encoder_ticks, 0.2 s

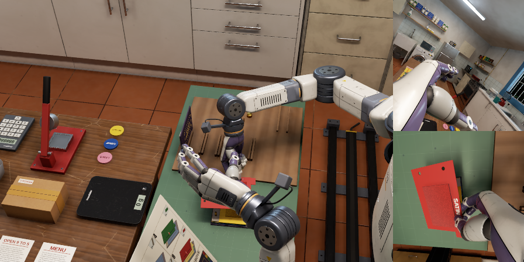R joints 61 54 -64 91 98 -88 71, 487 -224 114, -59 64 -50, 49 -21 -85, 0, tips 20 60 115, 23 71 125, 4 65 123, -10 40 66, -21 39 60. L joints 45 14 -18 131 26 -66 88, 532 29 487, 38 -92 -11, -88 -33 -34, 96, tips 15 12 123, 21 -106 124, 4 -106 125, -13 -107 122, -28 -104 102. Torso joints 689. Base. Camera 378 761 1304, 17 -69 -71, -98 -20 -4
2742,2667,1316,3078,3168,1043,2856,0,20,60,115,23,71,125,4,65,123,-10,40,66,-21,39,60,2558,2210,1838,3538,2339,1297,3045,96,15,12,123,21,-106,124,4,-106,125,-13,-107,122,-28,-104,102,689,0,0,2048

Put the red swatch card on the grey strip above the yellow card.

2719,2623,1304,3023,3262,1031,2903,0,19,72,107,22,59,122,5,56,120,-10,40,65,-21,39,60,2561,2210,1838,3537,2340,1295,3046,96,15,12,123,21,-106,124,4,-106,125,-13,-107,122,-28,-104,102,688,0,0,2048
